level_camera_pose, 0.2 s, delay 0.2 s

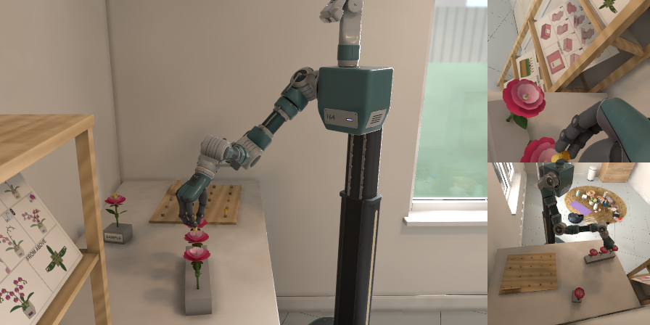R -142 522 1180, 0 100 0, -66 0 -75, 5, tips 15 36 124, 24 55 125, 6 57 126, -10 43 56, -22 42 51. Base. Camera 727, 0 28 96, 100 0 0
R465631545500600500434500425005t500500500i500500500m500500500r500500500l500500500 B500500500

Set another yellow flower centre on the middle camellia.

R465632545498600499434498425000t500511497i499496499m500494497
